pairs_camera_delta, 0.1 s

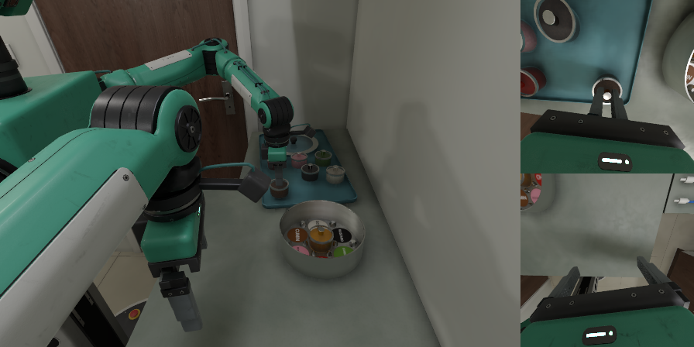R -84 133 362, 7 84 54, 12 53 -84, 110. L 56 17 827, 8 84 54, -8 55 -83, 15. Base. Camera 1376, -8 -84 -54

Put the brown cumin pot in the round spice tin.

R: position x=+0 y=+0 z=+0 | L: position x=+2 y=-15 z=-32 grip=-15 | base forward=+0 left=+0 turn_left=+0.0
